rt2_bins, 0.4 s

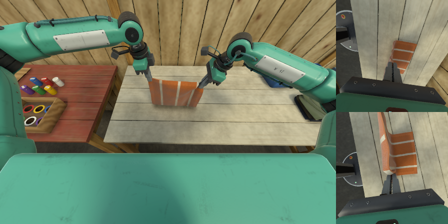R 527 -164 1039, 8 37 -93, 100 -5 7, 4. L 542 87 1070, 6 -14 -99, 100 -5 7, 3. Base. Head 0 58. Camera 125 -1 1437, 53 0 -85, 0 -100 0

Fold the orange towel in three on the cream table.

0 108 129 105 128 127 126 255 110 131 106 128 128 128 249 128 128 128 128 128
